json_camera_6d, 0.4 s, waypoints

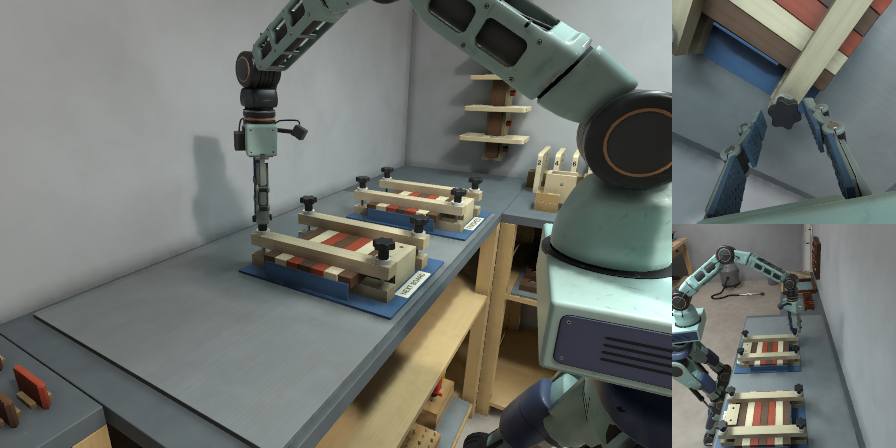R -159 -31 896, -4 94 33, 26 33 -91, 50. Base. Camera 401, 0 -95 -32
{"arm": {"position": [-0.159, -0.031, 0.896], "rotation": [0.966, -0.051, 0.254, 0.257, 0.329, -0.909], "gripper": 0.050}, "base": [0.000, 0.000, 0.000]}

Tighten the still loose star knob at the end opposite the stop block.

{"arm": {"position": [-0.151, -0.058, 0.900], "rotation": [0.905, -0.110, 0.410, 0.424, 0.307, -0.852], "gripper": 0.050}, "base": [0.000, 0.000, 0.000]}
